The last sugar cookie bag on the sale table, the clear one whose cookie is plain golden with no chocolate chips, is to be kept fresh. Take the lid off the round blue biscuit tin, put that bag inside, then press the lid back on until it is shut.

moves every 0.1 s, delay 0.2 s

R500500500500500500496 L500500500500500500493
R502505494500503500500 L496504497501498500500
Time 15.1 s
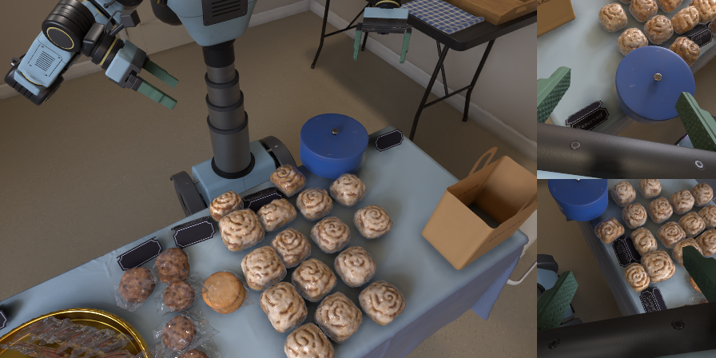C549 R450613407574567497519475405110e357622436 L572632467483566427405507529110e582620578

R506514485501507501492 L489510493503495501483
R510524476503511501500 L482517487505492501500
R513530469503515502493 L476523483507490501488
R514534465503518502500 L472526481508489502500
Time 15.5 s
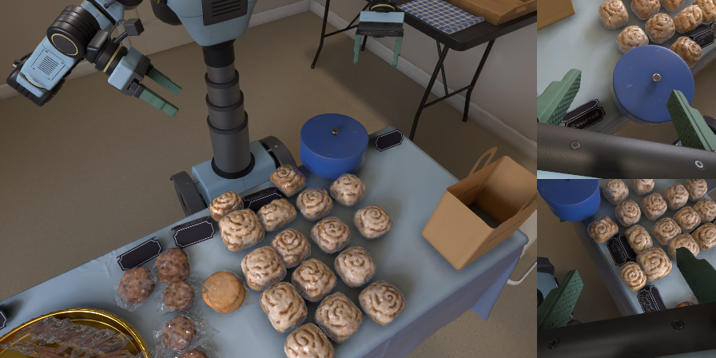C549 R452618401573568492510478403098e359624436 L568637464487569429403505522091e582623573

R514534464503518502493 L471526481508488502488
R513535464503518502500 L470526481508488502500
R513535464503519502492 L471525481508488502494
R513535464503518502500e526518496 L476522484506489501500
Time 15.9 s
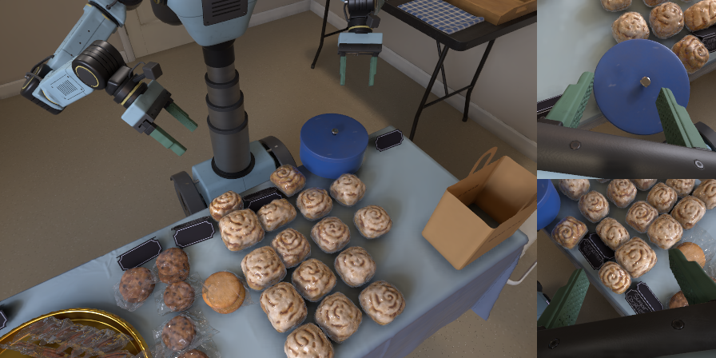C549 R459633386566571477485483403084e366630434 L555648455497577436400501506066e578636555

R513535464503518502493 L482516488505492501500
R513535465503518502500 L489510493503496501500
R513535465503519502493
R513535465503519502500 L499501501
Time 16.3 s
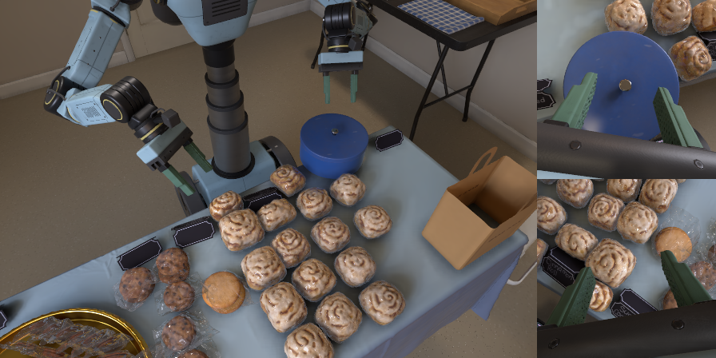C549 R464648370556575464460487409069e378637432 L546656450504582442400500493060e573643543

R513535465502518502493 L500500501500500500500
R513535465502518502500
R512535466503518502496
R511530471503516502500
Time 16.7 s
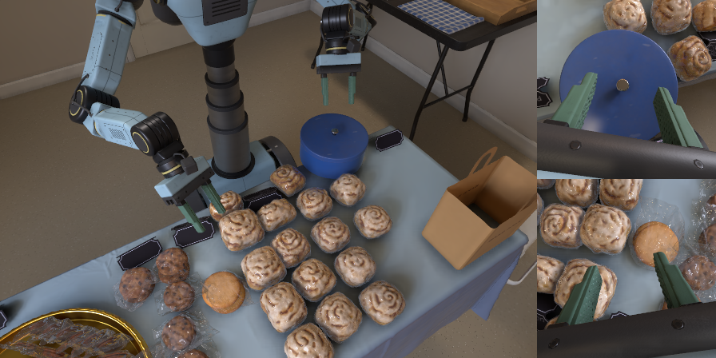C549 R470664355543578454437489423055e393640429 L546656450504582443400500493060e573643543

R508523477502512502500
R505514486501508501500
hold
hold
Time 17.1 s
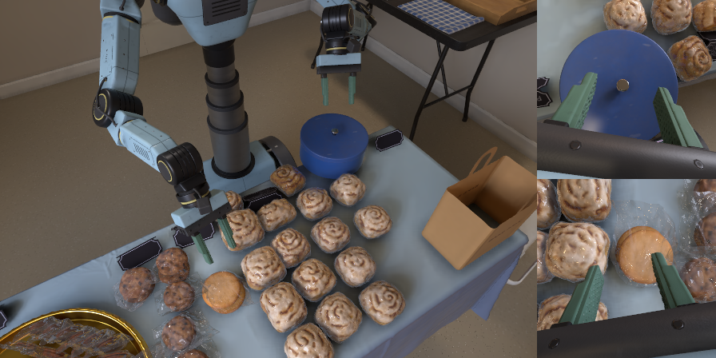C549 R474674345532581451425490435051e406640427 L546656450504582443400500493060e573643543

hold
R500503499 L500502499500500500494
R502514495 L500511497
R504526491501500501500 L499521495500500500486
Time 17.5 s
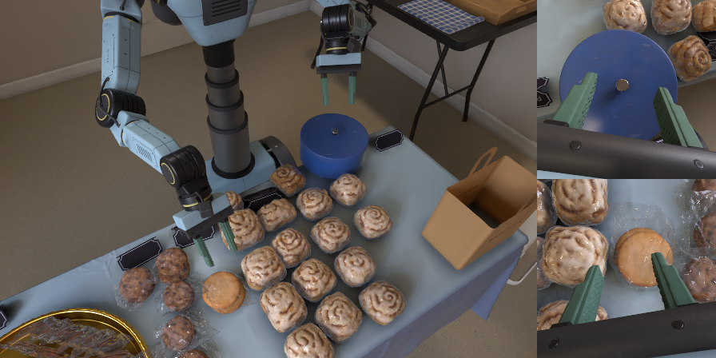C549 R474674344532581450424490436051e406640427 L546656450504582443400500493059e573643543

R506536488 L499531493
R506539488501500501500 L500536492500500500497
R504534492 L500531493
R502526495 L499523496
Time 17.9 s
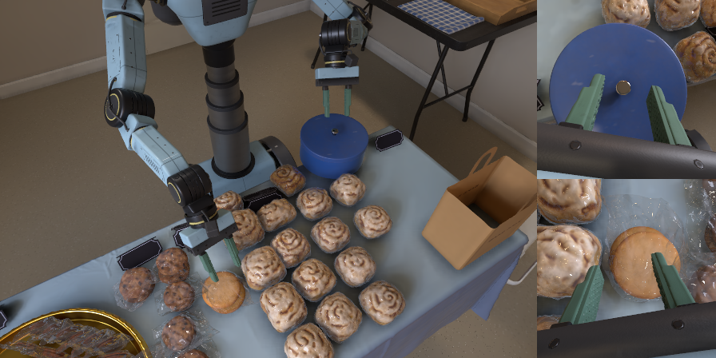C549 R476689339531582452424490435051e415638427 L546669447504582443400500493042e569647545

R501523497 L500517498
R501520498 L500514500
R500517499 L500509500
R499513501
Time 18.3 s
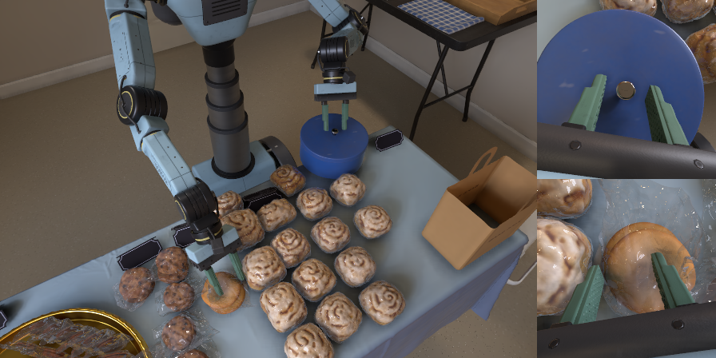C549 R477696337531581450424490436051e422636427 L546677446504582443400500493042e567649546

hold
hold
hold
hold
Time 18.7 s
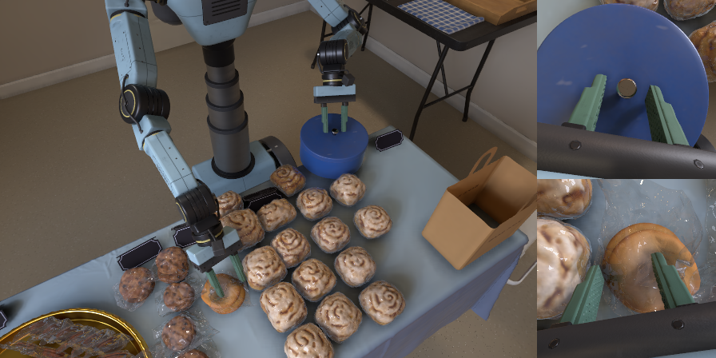C549 R478697337532581451424490435051e422636427 L546678447504582443400500493042e567650547

L501501497
L501501496
hold
hold
hold
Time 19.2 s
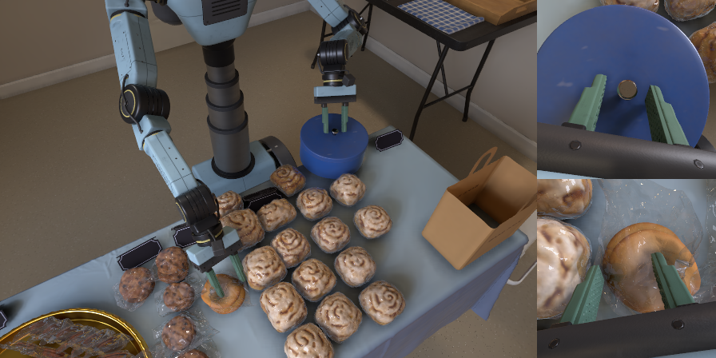C549 R478697337532581451424490435051e422636427 L546678446504582443400500493042e567650546

hold
R498506500502502500487 L500500498500500500460
R498502500503505499490 L500501498500500500460
R499502500503507497490 L500500499500500500466
R500503502504508496490
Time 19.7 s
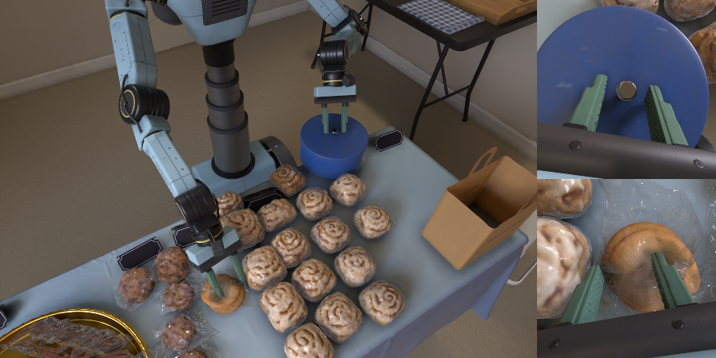C549 R477697337532581451423492436042e422636427 L546678446504582443400500493027e567650546

R500504502504508496490
R500504501503506497490
R501504501502503498490
hold
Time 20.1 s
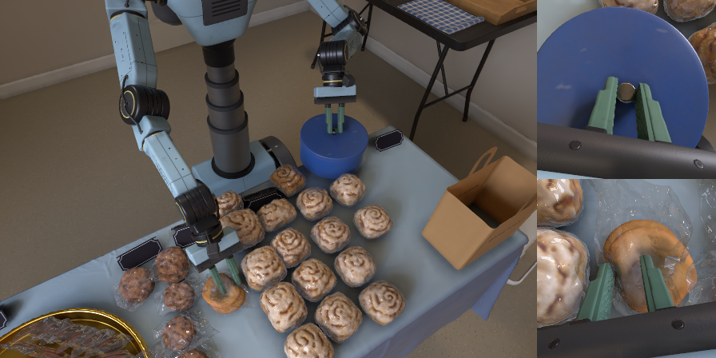C549 R477697337530582451416498445023e422636427 L546678446504582443400500493020e567650546

hold
R500503501501500500494
hold
R500502501501500500495 L500499500
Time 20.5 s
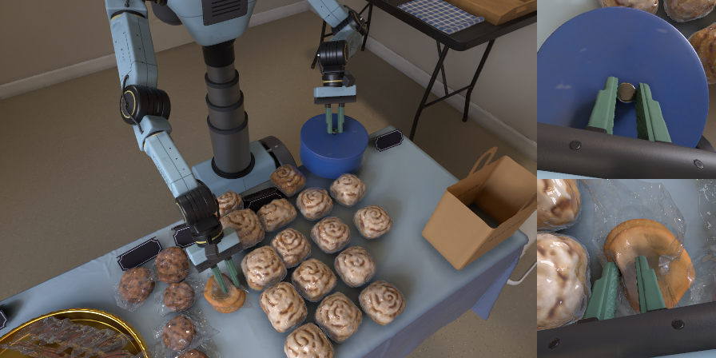C549 R477697337531582451416500446015e423636427 L546678446504582443400500493020e567650546

R500494503 L500492500
R501485503 L500484500
R501478503500500500497 L500479500
R502473504 L500481500
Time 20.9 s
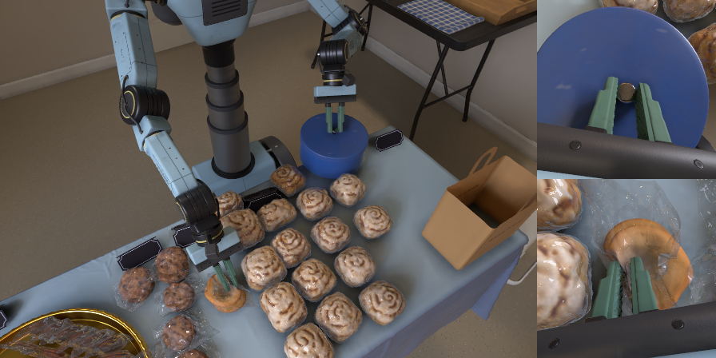C549 R477695338530582452416500446009e420637427 L546675446504582443400500493020e568649545

R501471506500500500504 L500489500
R500480504 L500496500
hold
hold
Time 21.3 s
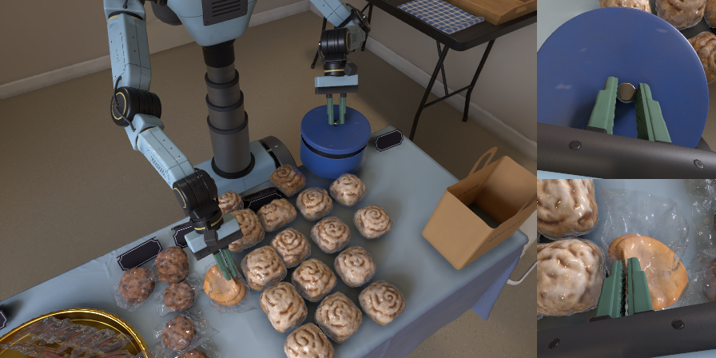C549 R478684340530582451415500447009e415638426 L546669446504582443400500493020e569647544

R500500500 L500500500
R500494502
R499482505
R499472507
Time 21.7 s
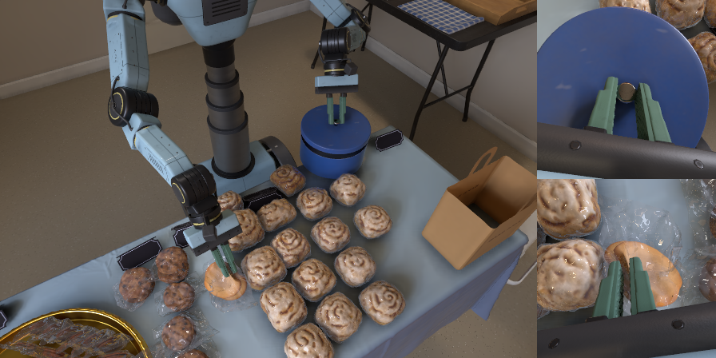C549 R478683340530582452415500447009e414638426 L546669446504582443400500493020e569647544

R498470507
R499473507
R499476506
R500482505
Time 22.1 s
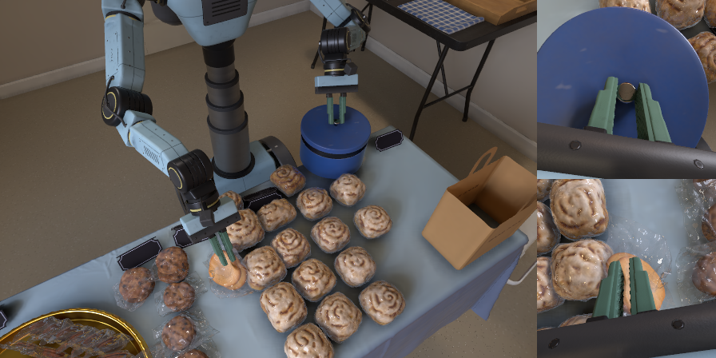C549 R477672343530582451415500447008e410637425 L546669446504582443400500493020e569647544

R500491502
hold
hold
R500500500
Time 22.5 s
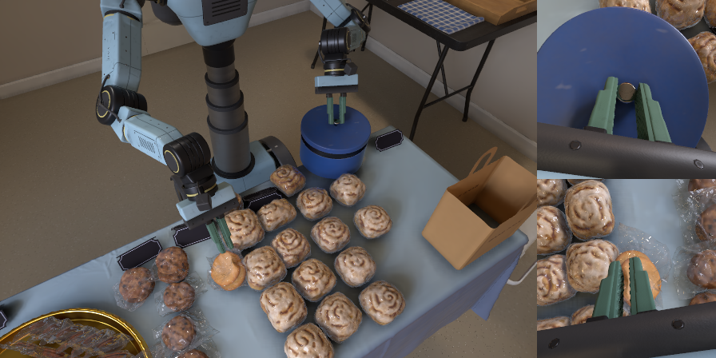C549 R477665345530582451415500447008e409636425 L546669446504582443400500493020e569647544

R499501501500499499516
R496505502502495499500
R492509503503491499539
R489513505504487499500
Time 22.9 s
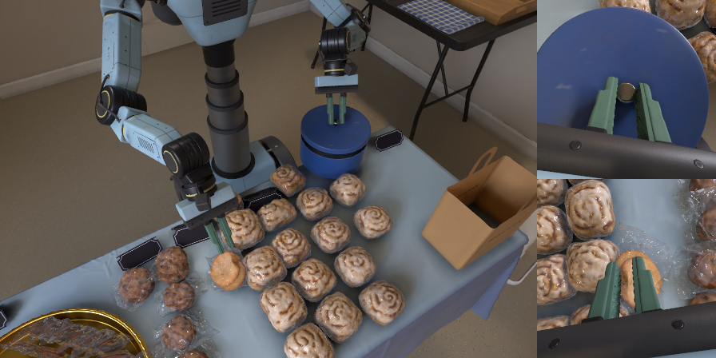C549 R476666345533582454417501444024e408636425 L546669446504582443400500493020e569647544

R487516507506485498540
R487515507506484498527
R487514506505485498527
R489512505504488499500
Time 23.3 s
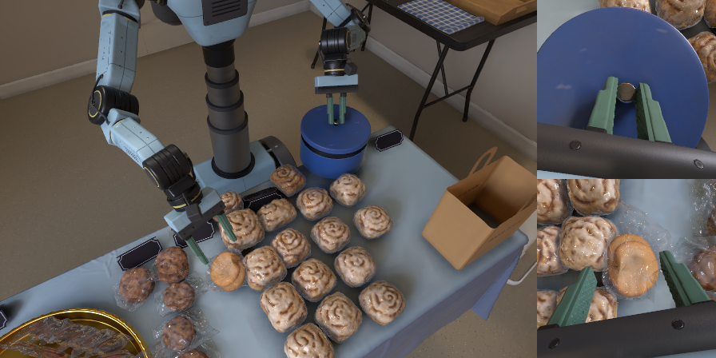C549 R471673348543585468431507428080e402636425 L546669446504582443400500493020e569647544

R493508504503492499500
R497503502502496499500
hold
hold
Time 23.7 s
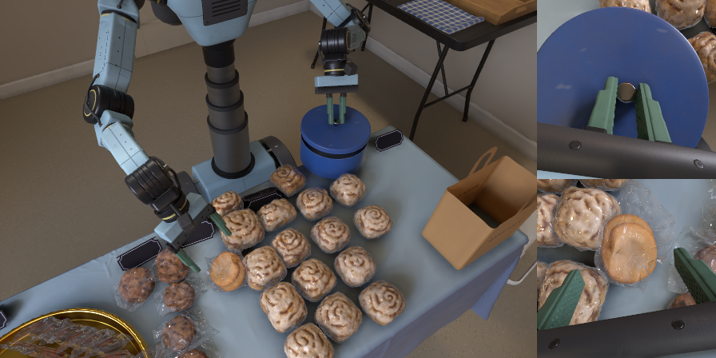C549 R468676349548585478442512420094e401635425 L546669446504582443400500493020e569647544

hold
R506510498
R512520497500500500503
R514524497
R512523496499500500500
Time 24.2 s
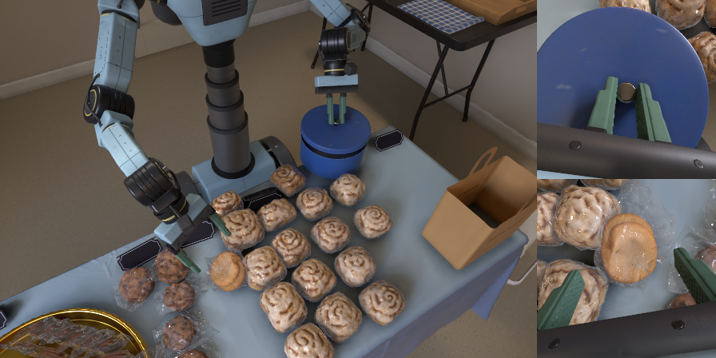C549 R469679349548585478442513420096e404636425 L546669446504582443400500493020e569647544

R508521498
R504518499
R502517499
R503518500
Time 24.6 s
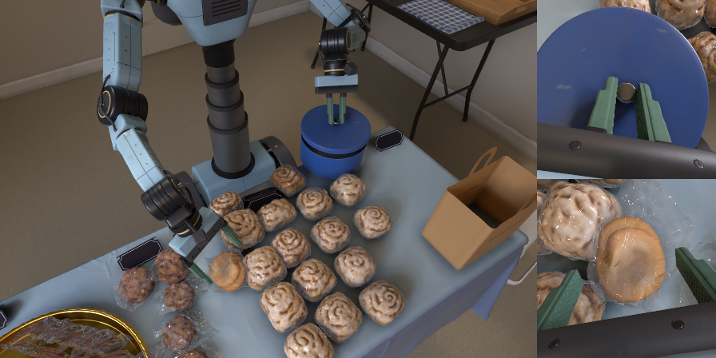C549 R474689347548585478442512420097e411636425 L546669446504582443400500493020e569647544

R502518500500500500497
R501517500500500500496
R501512501501500500510
R500507502501500500503
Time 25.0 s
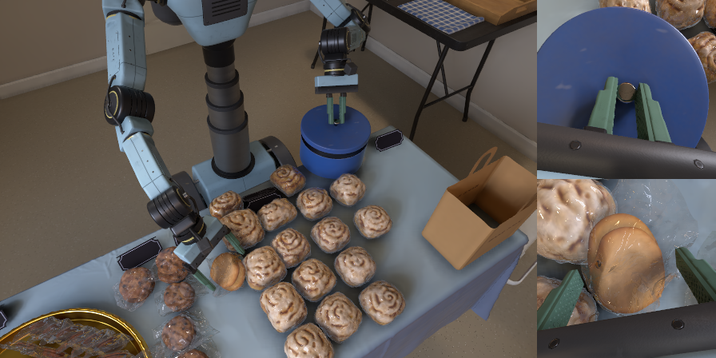C549 R475695347548584477442512420093e415636425 L546669446504582443400500493020e569647544

hold
hold
hold
hold
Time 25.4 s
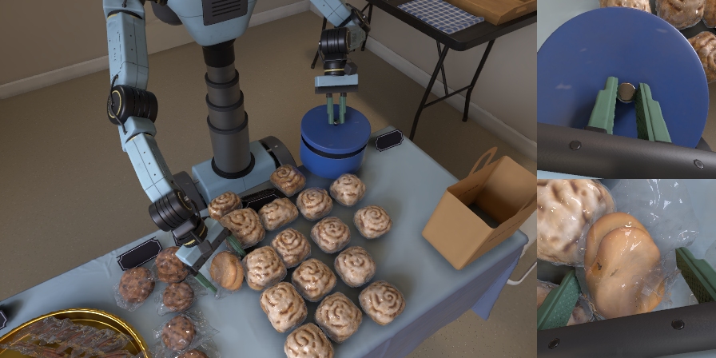C549 R475696347549584477442512420096e415636425 L546669446504582443400500493020e569647544

hold
hold
R498504501501500501485
R498503501500500502490
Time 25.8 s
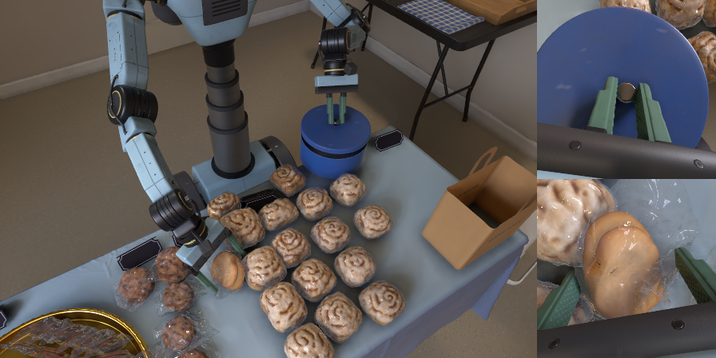C549 R476696347549584477442512420096e415636425 L546669446504582442400500493020e569647544

R498503501499500502490
R498503501499500501490
R499503501499500501490
R500503501499500501490
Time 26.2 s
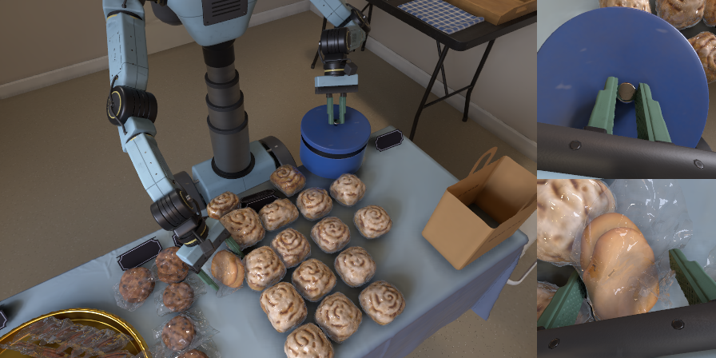C549 R475697347547585476442509419076e414637426 L546669446504582443400500493020e569647544

R500503501500500501490
R500503500500500501490
R500504501499500501490
R500504502499500501490
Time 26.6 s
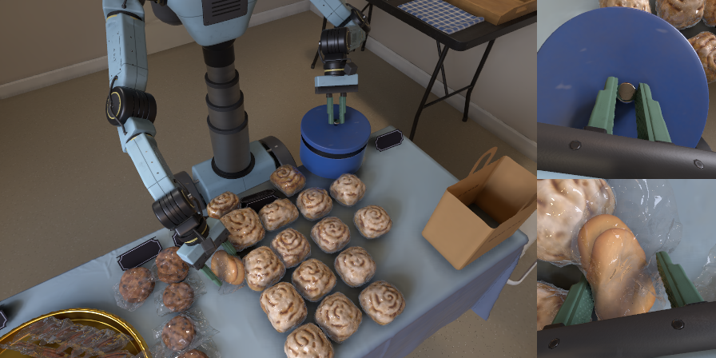C549 R475697347546585474441507419057e414637426 L546669446504582443400500493020e569647544

R499503501500500501490
R499504501501500501490
R499503501501500500490
R499503502501500500490
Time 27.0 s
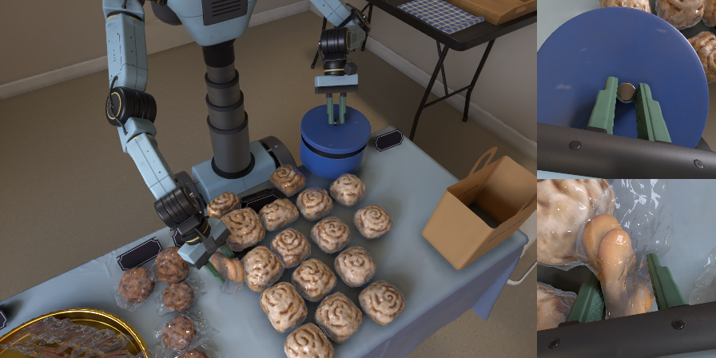C549 R475697347545585472441505419039e414637426 L546669446504582443400500493020e569647544

R499503501501500500490
R499503501501500501490
hold
hold
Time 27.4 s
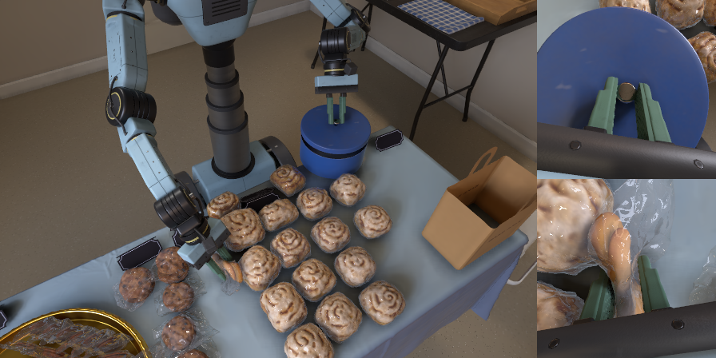C549 R475698347545585472441505419022e414637426 L546669446504582443400500493020e569647544

R500503501500500500492
hold
R499501501501500500493
R499493502
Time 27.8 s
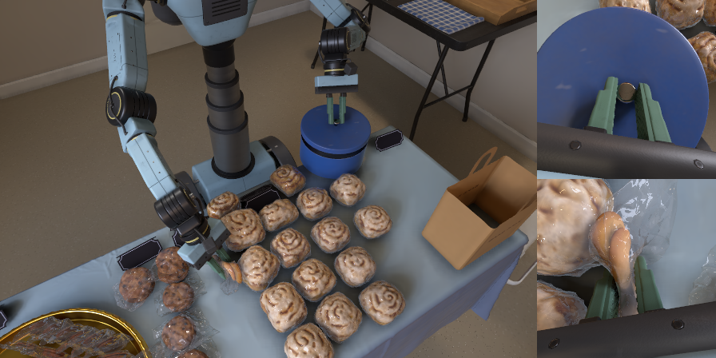C549 R475698347545585472441505419016e413638426 L546669446504582443400500493020e569647544

R499484501e493502501
R498476501
R498472501
R496468501
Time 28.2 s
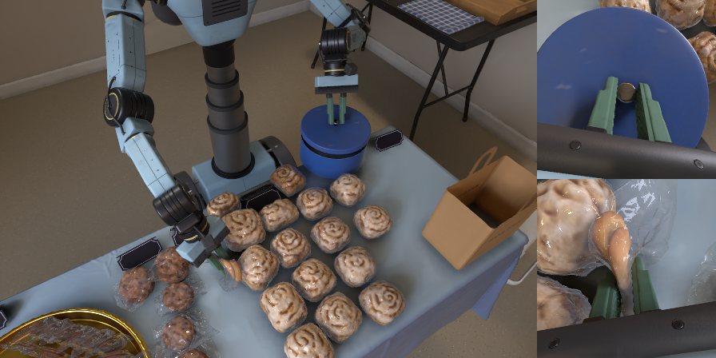C549 R475693347545585473441506419012e411638426 L546669446504582443400500493020e569647544

R495463503
R492458504
R491457505500499500500
R493464504
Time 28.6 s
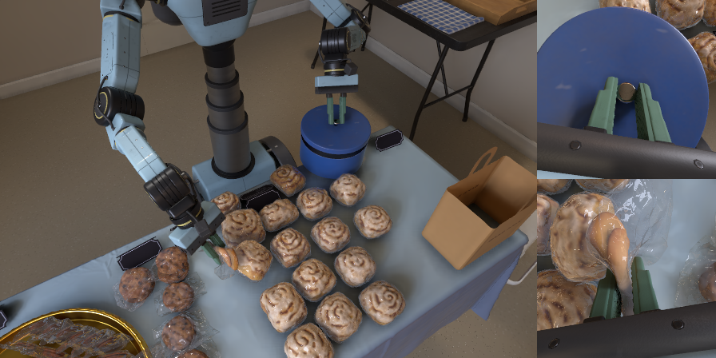C549 R473679349545585473441505419012e403636425 L546669446504582443400500493020e569647544

R495474503
R498487502
R499496500
R500500500
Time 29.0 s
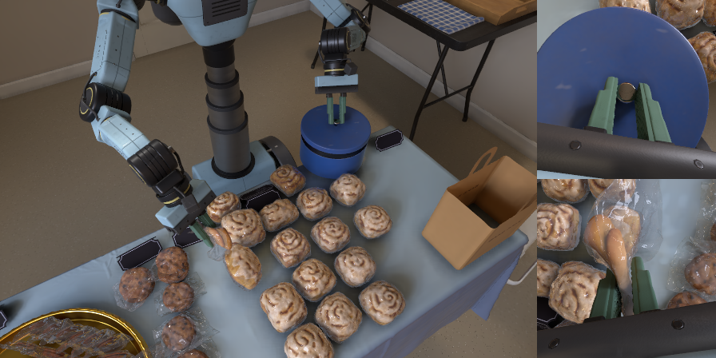C549 R470665350545585473442505419011e399633423 L546669446504582443400500493020e569647544

R500500500
hold
hold
hold
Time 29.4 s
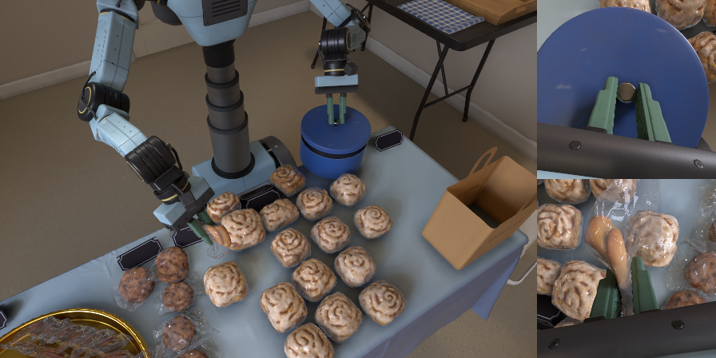C549 R470664350545585473442505419011e399633423 L546669446504582443400500493020e569647544

hold
hold
hold
hold
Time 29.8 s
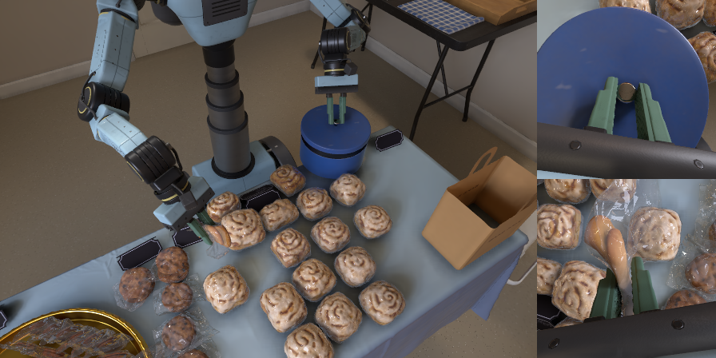C549 R470664350545585473442505419011e399633423 L546669446504582443400500493020e569647544

hold
hold
hold
hold
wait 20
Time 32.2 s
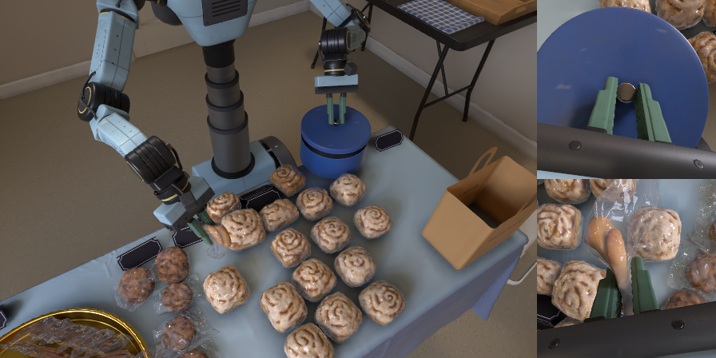C549 R470664350545585473442505419011e399633423 L546669446504582443400500493020e569647544

hold
hold
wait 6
R509498512500499501500 L508494496
R518497524500498501500e503509505 L519489491
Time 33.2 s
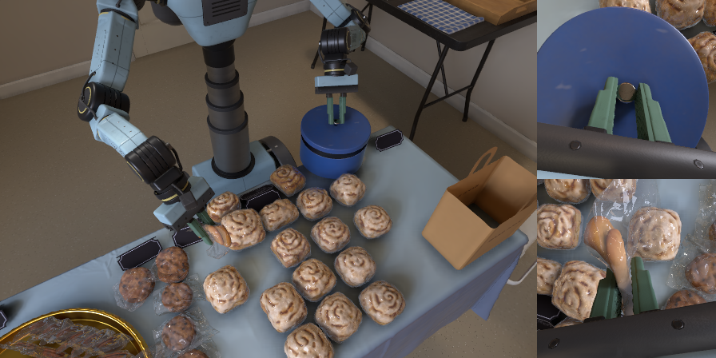C549 R470664350545585473442505419011e399633423 L546669446504582443400500493020e569647544

R527496535500497502500e506511507 L534491485
R532495541500496502500e509510506 L544497479
R534495544501496502500 L549499476
R534496544501496502500 L549500476
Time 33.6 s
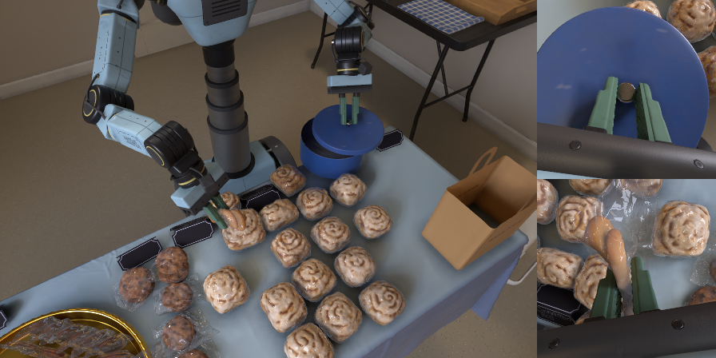C549 R480663364544586475445504417011e401637426 L559666439504582443400500493020e572643540

R534495545501496502500 L550499476
R533495545501496502500 L550499477
R534494544501496502500 L549500476
R534495544500495502500e527505506 L547500477
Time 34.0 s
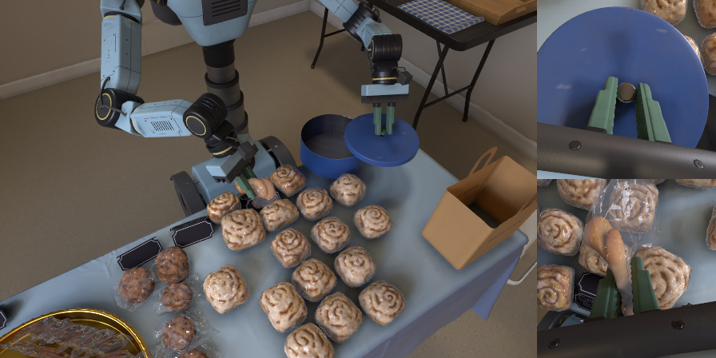C549 R495661384542588478450503414011e408640427 L581666428503582443400500493020e574638533

R534496545500495502500e529505508 L539500481
R533497545501496502500e530503508 L528500486
R533496544501496502500e532501508 L514500493
R534498545501496502500e533499509 L505499498
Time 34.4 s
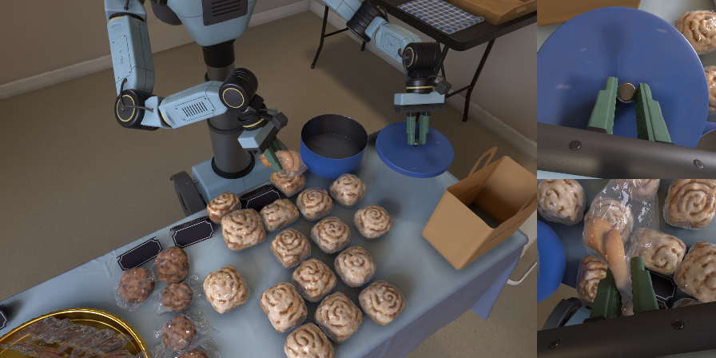C549 R510659403541589481455502411011e421641430 L598667420503582443400500493020e574632522

R534498545501496502500e530492505
R533499545501496502500e531490505
R533500544501495502500e532489506
R534501545501495502500e533488508
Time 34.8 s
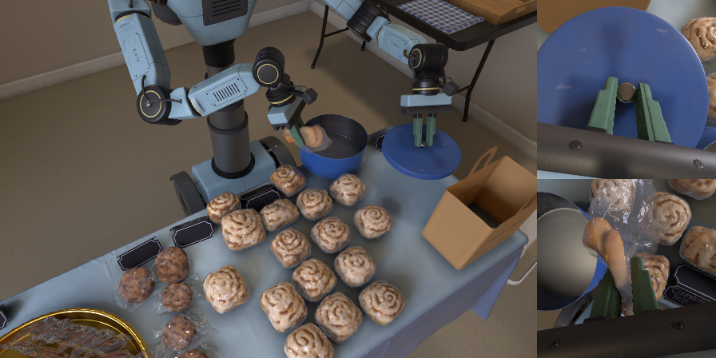C549 R525658423539591484460501408011e434639433 L599666420504582443400500493020e574631522

R534500545500496502500
R532501543500496502500
R526500536501497502500
R519500526501498501500e519487507
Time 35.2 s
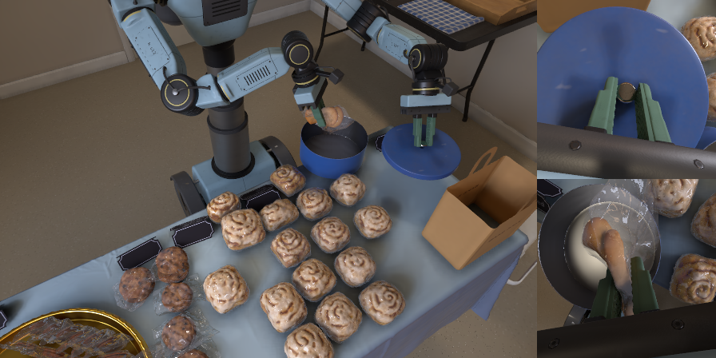C549 R540659442536592487467500406011e450635439 L599667420504582443400500493020e574631522

R510500514e509489500
hold
hold
hold
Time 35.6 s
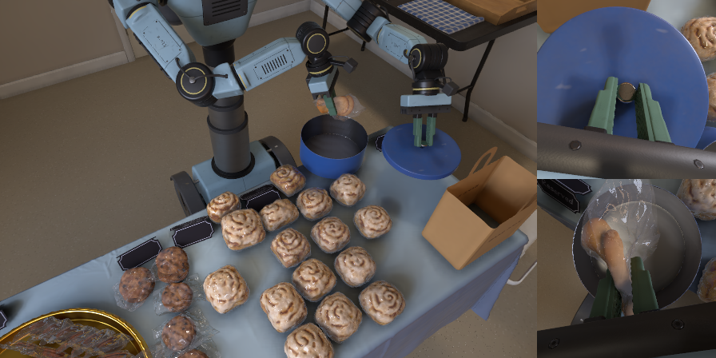C549 R545659449535593488468500405011e455631441 L599667420504582443400500493020e574631522

hold
hold
R500500500
L500499501
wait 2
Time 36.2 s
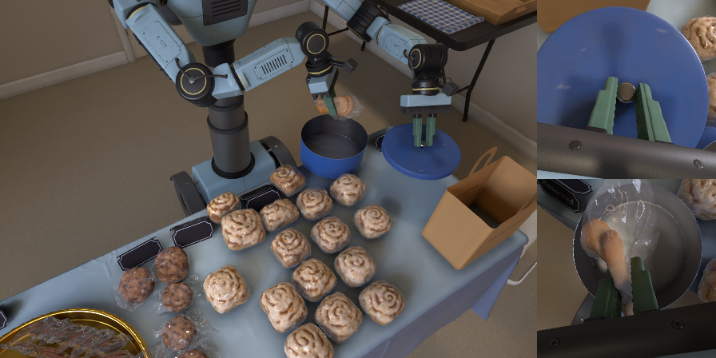C549 R545659449536593488468500405011e455631441 L599667420504582443400500493020e574631522

hold
hold
hold
hold
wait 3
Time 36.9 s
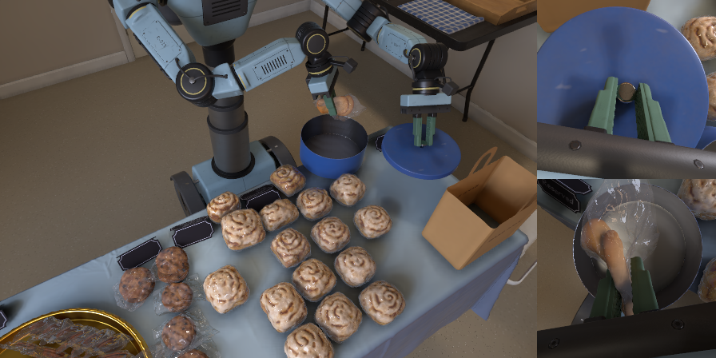C549 R545659449536593488468500405011e455631441 L599666420504582443400500493020e574631522

hold
hold
hold
hold
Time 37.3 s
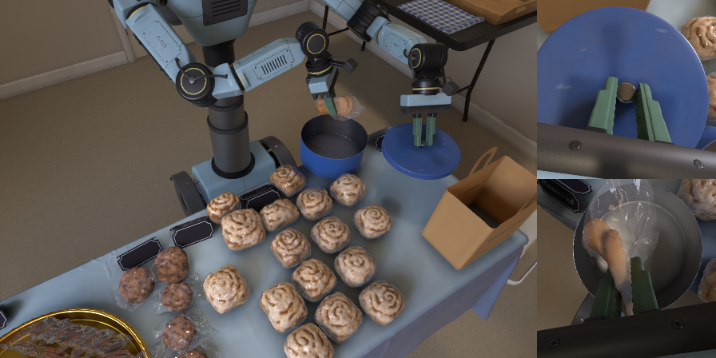C549 R545659449536593488468500405011e455631441 L599666420504582443400500493020e574631522

hold
hold
hold
hold
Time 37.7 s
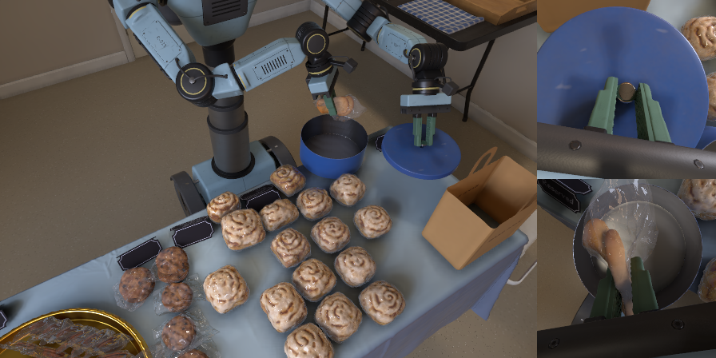C549 R545659449536593488468500405011e455631441 L599666420504582443400500493020e574631522

hold
hold
hold
hold
